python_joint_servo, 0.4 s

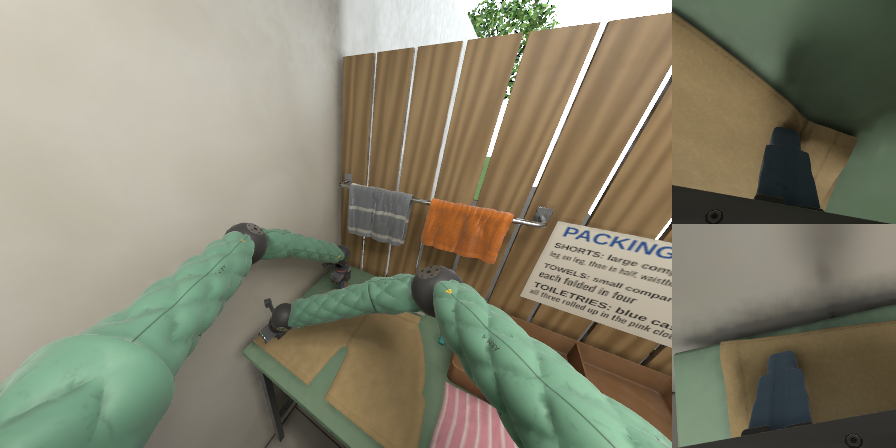R joints 77 -11 -120 74 -119 30 37, 667 437 18, 19 53 -83, 94 -34 0, 0. L joints 83 19 -124 53 -72 56 -80, 983 211 15, 0 0 -100, 94 -35 1, 0. Torso joints 831. Base. Camera 157 28 819, 86 22 -46, 25 -97 0
right.servo_j([1.352, -0.190, -2.095, 1.296, -2.081, 0.517, 0.654])
right.gripper.move(0.000)
left.servo_j([1.449, 0.336, -2.171, 0.921, -1.255, 0.983, -1.395])
left.gripper.move(0.000)
torso.move(0.831)
base.move(0.000, 0.000, 0.000)

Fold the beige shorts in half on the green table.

right.servo_j([1.353, -0.191, -2.093, 1.296, -2.077, 0.519, 0.651])
right.gripper.move(0.015)
left.servo_j([1.450, 0.333, -2.171, 0.916, -1.255, 0.992, -1.396])
left.gripper.move(0.015)
